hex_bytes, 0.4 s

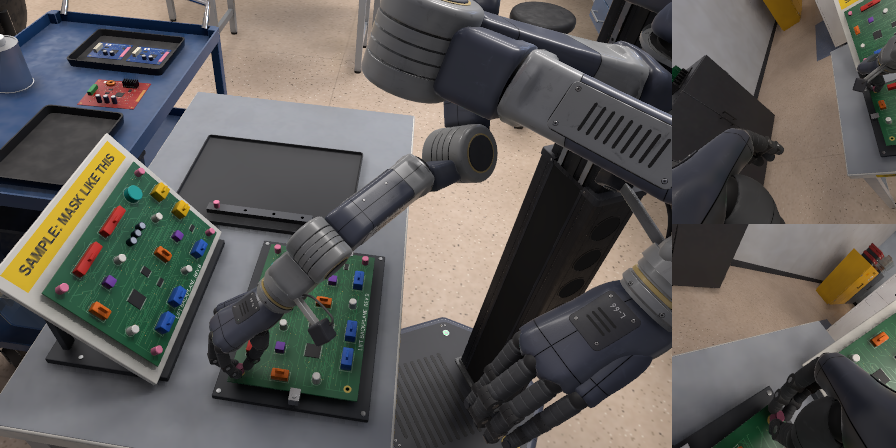R -118 704 402, -7 100 -3, -93 -7 -35, 3, tips 15 37 124, 24 54 125, 6 55 125, -10 43 56, -22 41 51. L 201 443 237, 0 100 0, 94 0 33, 96, tips 15 12 123, 21 -106 124, 4 -106 125, -13 -107 122, -28 -104 102. Base. Camera 751, 3 70 71, 100 -4 0

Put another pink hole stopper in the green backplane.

7FB7EF83C842812955FFF80B82B7F07FE7E57FB7F77E57F2800800800800800800800800800800800800000800800800800800800800800800800800800800800800800800800
